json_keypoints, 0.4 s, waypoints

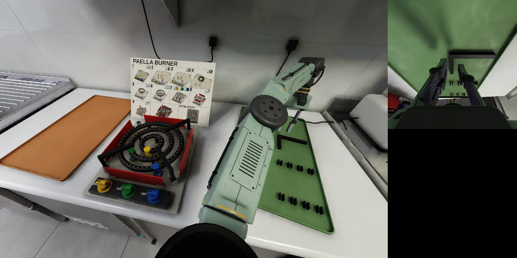R 772 -282 65, -37 7 -93, -19 -98 0, 25. Base. Head 11 43. Camera 237 16 489, 72 14 -68, 20 -98 0
{"arm": {"points": [816.4, -291.0, 176.0, 776.0, -260.5, 65.0, 767.7, -304.3, 64.9]}, "base": [0.0, 0.0, 0.000], "head": [0.198, 0.750]}

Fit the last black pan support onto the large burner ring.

{"arm": {"points": [802.3, -285.8, 140.3, 762.8, -255.1, 29.0, 754.5, -298.9, 28.8]}, "base": [-0.1, -0.2, 0.000], "head": [0.196, 0.750]}
